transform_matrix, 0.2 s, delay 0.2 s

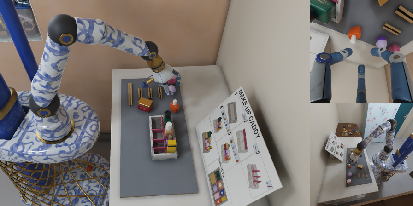R 518 259 140, 38 19 -91, -18 97 13, 48, tips 0 -32 147, 28 16 146, -27 16 147. Base. Camera 592 -624 1049, -11 65 -76, 98 18 2
matrix: -0.908 -0.183 0.376 0.518 -0.119 0.975 0.188 0.259 -0.401 0.126 -0.907 0.140; gripper: 0.048; thumb: 0.000 -0.032 0.147; index: 0.028 0.016 0.146; middle: -0.027 0.016 0.147
base: 0.000 0.000 0.000

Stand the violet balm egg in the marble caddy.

matrix: -0.790 -0.602 0.115 0.514 -0.600 0.798 0.056 0.315 -0.126 -0.024 -0.992 0.117; thumb: 0.000 -0.031 0.147; middle: -0.028 0.016 0.147
